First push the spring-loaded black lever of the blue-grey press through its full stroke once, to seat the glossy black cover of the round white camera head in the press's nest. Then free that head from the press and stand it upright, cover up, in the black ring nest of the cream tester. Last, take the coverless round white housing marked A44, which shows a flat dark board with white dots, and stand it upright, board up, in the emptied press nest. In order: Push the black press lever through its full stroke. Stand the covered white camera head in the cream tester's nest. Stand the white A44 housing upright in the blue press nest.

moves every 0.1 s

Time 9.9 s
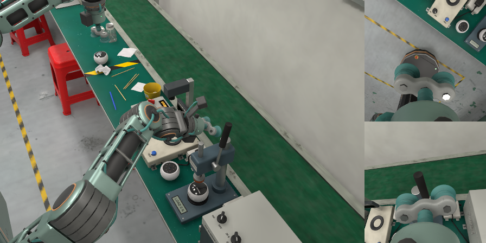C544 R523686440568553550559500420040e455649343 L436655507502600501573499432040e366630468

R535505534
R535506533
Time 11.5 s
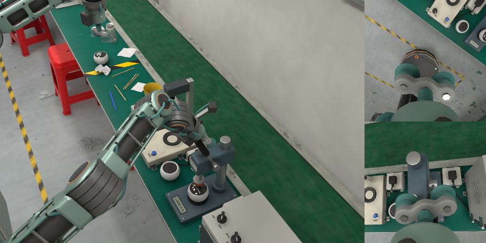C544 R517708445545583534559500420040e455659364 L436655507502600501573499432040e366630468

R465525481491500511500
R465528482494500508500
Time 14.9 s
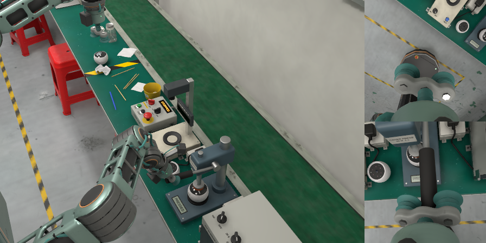C544 R492738433535590526559500419040e463663352 L435655507502600501573499432040e366630468

R499507497
R502496499
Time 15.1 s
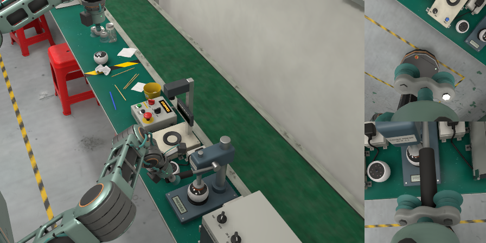C544 R492738433535590526559500419040e463662352 L436655507502600501573499432040e366630468

R508479502500500499500
R515463506501500498500
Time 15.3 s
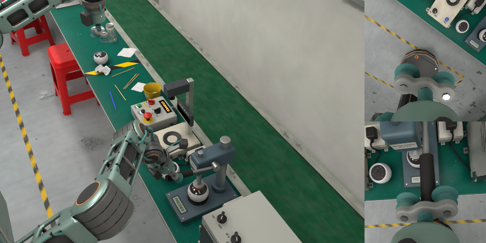C544 R495732434535590526559500419040e461661352 L436655507502600501573499432040e366630468

R522458511502500498500
R527460515
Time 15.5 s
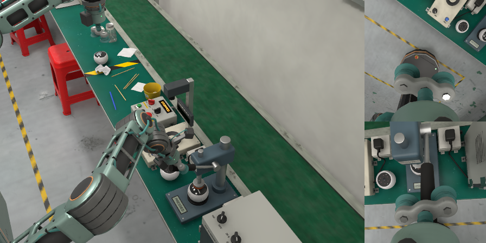C544 R500723436536589527559500419040e459658354 L436655507502600501573499432040e366630468

R533463517502500498500 L500501501
R536466519503500497500
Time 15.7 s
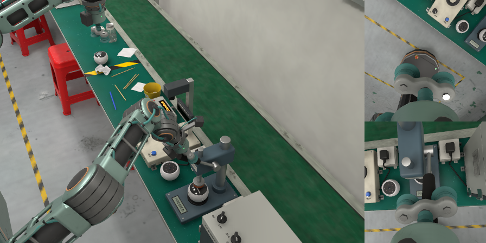C544 R507715440537589528559500419040e456657358 L436655507502600501573499432040e366630468

R538471519505500492500
R538473520509500487500
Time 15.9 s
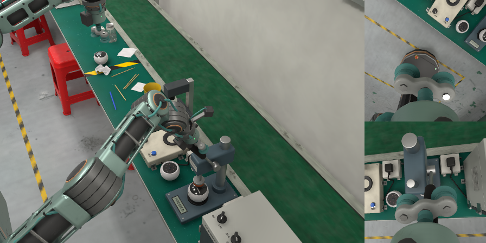C544 R515709445543585532559500420040e454658364 L436655507502600501573499432040e366630468

R537478519511500485500
R535482517511500485500
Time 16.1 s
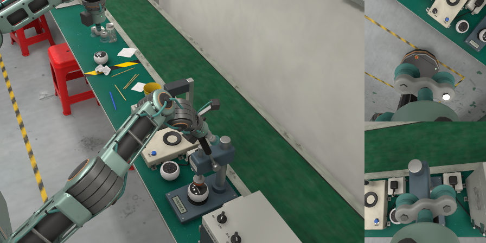C544 R521705448549579537559500420040e455659366 L436655507502600501573499432040e366630468

R535484517511500484500
R536484518511500484500
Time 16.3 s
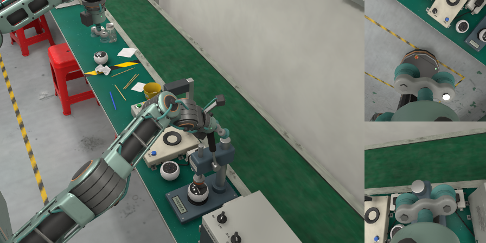C544 R531701452559568544559500420040e456662367 L436655507502600501573499432040e366630468

R535489518511500486500
R533493517509500488500
